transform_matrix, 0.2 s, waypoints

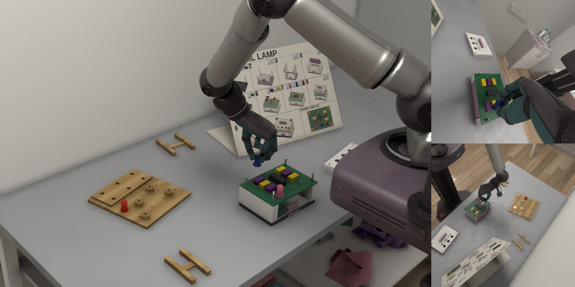R 461 5 154, 1 0 -100, -69 -72 0, 8, tips 15 35 124, 24 58 126, 6 57 126, -10 43 56, -22 41 51. Base. Camera -356 961 891, 62 -61 -49, -69 -73 3
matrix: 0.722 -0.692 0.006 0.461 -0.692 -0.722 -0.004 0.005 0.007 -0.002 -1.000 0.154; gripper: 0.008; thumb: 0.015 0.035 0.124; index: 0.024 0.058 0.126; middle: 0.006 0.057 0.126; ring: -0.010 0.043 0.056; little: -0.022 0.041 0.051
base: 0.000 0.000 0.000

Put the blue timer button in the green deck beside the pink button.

matrix: 0.555 -0.832 0.005 0.409 -0.832 -0.555 -0.006 -0.029 0.007 -0.001 -1.000 0.139; gripper: 0.000; thumb: 0.015 0.043 0.122; index: 0.023 0.054 0.124; middle: 0.006 0.053 0.124; little: -0.021 0.041 0.052
